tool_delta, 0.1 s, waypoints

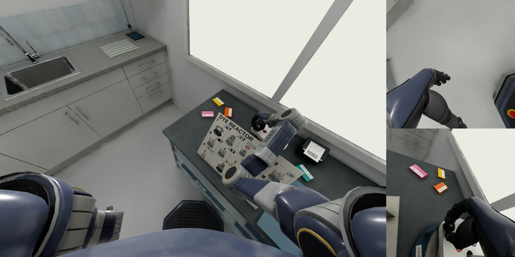R 345 592 418, 0 100 0, -8 0 100, 16, tips 9 32 123, 24 61 125, 8 64 126, -10 40 61, -21 40 55. L -466 977 -58, 43 81 -40, 71 -57 -41, 96, tips 15 12 123, 21 -106 124, 4 -106 125, -13 -107 122, -28 -104 102. Base. Camera 1571, 0 82 57, 100 0 0

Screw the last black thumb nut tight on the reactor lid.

R498500500500500522484t513539480i496482493m497477489r500500497l500500498 L500501500499500500500 B500500500
